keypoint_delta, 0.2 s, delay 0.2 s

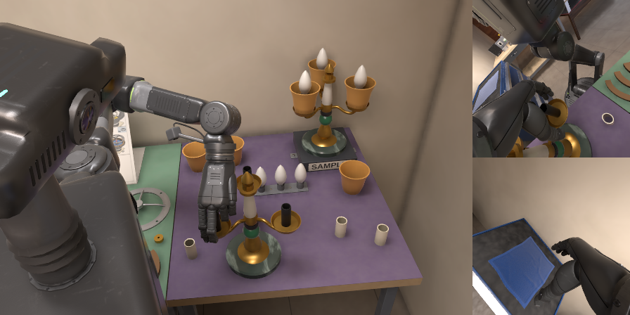R 307 301 -105, 0 100 0, 93 0 37, 96, tips 15 -12 123, 21 106 124, 4 106 125, -13 107 122, -28 104 102. L -97 627 570, 0 100 0, 15 0 99, 74, tips 15 -2 125, 24 -91 126, 6 -91 126, -10 -42 58, -22 -41 52. Base. Camera 811, -5 62 78, 100 8 0

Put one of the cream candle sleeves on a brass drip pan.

R500500500 L501444500500500505498500493t500503500i500497500m500497500r500502506l501502504 B500500500
